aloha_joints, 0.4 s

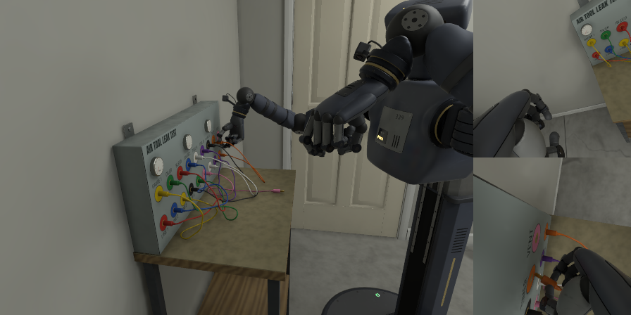R joints 41 54 -16 98 64 -96 159, 594 -381 1012, 73 47 -49, -31 -40 -86, 2, tips 21 34 106, 19 56 108, 7 45 63, -10 43 56, -22 42 51. L joints 94 68 -53 119 83 -101 46, 457 301 1188, 0 0 -100, -100 1 0, 11, tips 18 -28 106, 17 -66 108, 6 -43 74, -10 -40 66, -22 -39 59. Torso joints 680. Base. Camera 682 734 1369, -13 -93 -35, -99 15 -5
[1.640, 1.186, -0.918, 2.080, 1.443, -1.758, 0.807, 0.12, 0.018, -0.028, 0.106, 0.017, -0.066, 0.108, 0.006, -0.043, 0.074, -0.010, -0.040, 0.066, -0.022, -0.039, 0.059, 0.709, 0.943, -0.277, 1.713, 1.119, -1.680, 2.781, 0.02, 0.021, 0.034, 0.106, 0.019, 0.056, 0.108, 0.007, 0.045, 0.063, -0.010, 0.043, 0.056, -0.022, 0.042, 0.051, 0.680, 0.000, 0.000, 0.000]

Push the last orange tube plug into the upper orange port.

[1.638, 1.187, -0.919, 2.077, 1.442, -1.756, 0.805, 0.11, 0.018, -0.029, 0.106, 0.017, -0.065, 0.107, 0.006, -0.044, 0.074, -0.010, -0.040, 0.067, -0.021, -0.040, 0.058, 0.619, 0.987, -0.229, 1.753, 1.119, -1.536, 2.598, 0.00, 0.022, 0.047, 0.099, 0.021, 0.045, 0.101, 0.007, 0.044, 0.063, -0.011, 0.043, 0.056, -0.021, 0.042, 0.051, 0.680, 0.000, 0.000, 0.000]
